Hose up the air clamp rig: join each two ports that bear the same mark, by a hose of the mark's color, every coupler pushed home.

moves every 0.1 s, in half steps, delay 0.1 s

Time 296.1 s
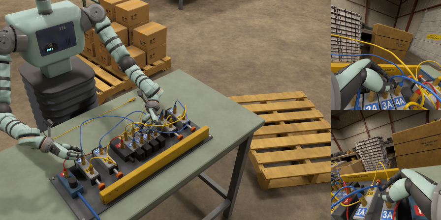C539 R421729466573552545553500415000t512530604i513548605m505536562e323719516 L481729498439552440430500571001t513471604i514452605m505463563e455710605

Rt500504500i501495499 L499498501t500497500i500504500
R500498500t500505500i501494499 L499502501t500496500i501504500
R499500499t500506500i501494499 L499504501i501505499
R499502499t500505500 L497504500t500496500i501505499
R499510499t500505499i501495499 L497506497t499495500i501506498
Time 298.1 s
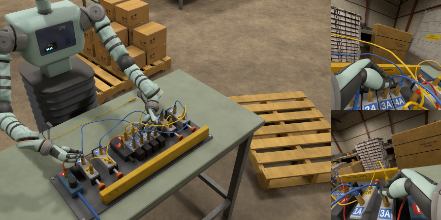C539 R420732465574550544552498415000t517534605i514542605m505537553e325720516 L480730498439552440430500571000t514466605i515459605m505463554e454709603

L505508494
L504514496t501478490
L501518499
Rt498521492 L503522500
L503528500
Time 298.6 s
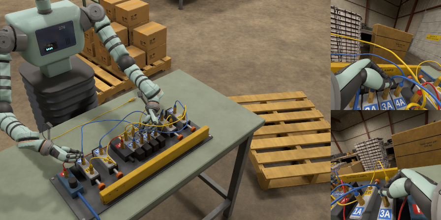C539 R421732465574550544552498415000t517535605i515541605m505538553e325720516 L481730497439551439430501571000t514468605i515459605m505462553e454708603

L501532499
L503528497
hold
hold
R501514501501500501500 L501514501501500501500t501477490
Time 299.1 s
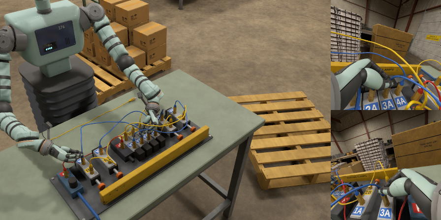C539 R420732465574550544552498415000t517537605i514543605m505538553e325720516 L481732497439551439430501571000t514468605i515460605m505462552e454708602

R500504503500500500500t497512495i502488495m500500502 L500504503500500500500t500484494i502512494m500501502
R499502501t496495498i500504499m500499506 L501500501t499500498i499495499m500500505e506504514
R494498500t496483499i498518500 L505498507t499513499i498480501m500501508
R484486497497500506500t495480499i498519499m500500505 L512486516503500497500t499516500i498479501m500500507
R472470489493500510500t497483499i498516499m500500505 L523470528507500493500t498516500i498479500m500499505
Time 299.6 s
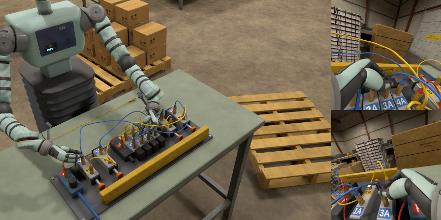C539 R420732465574550544552498415000t515531605i514548605m505537558e323720517 L481731498439552440430501571000t514470604i514455604m505463556e455709605

R453448477487498518500t499492500i499506500m500499503e469474472 L547444547511500488500t500507500i499481499m500500504
R437432471481496524500t500498500m500500502 L565420566513500482500t500502500i499484499m500500504
R438436485475494531500m500500501 L543434587523502472500i500497500m500501502
R442452499468492536500i500499500 L507452595528506463500i500505501m500501500
R453478520464488537500i500499500 L470474594530508457500m500500498
